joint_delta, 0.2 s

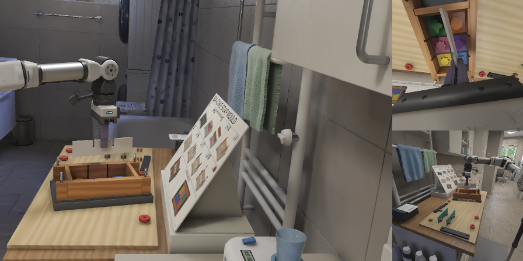R joints 75 107 -81 110 -71 92 16, 671 -136 167, 0 0 -100, -35 94 0, 3. Torso joints 617. Camera 760 -1424 552, 14 96 -25, 99 -13 7

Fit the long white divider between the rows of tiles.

R520491481499486488524498
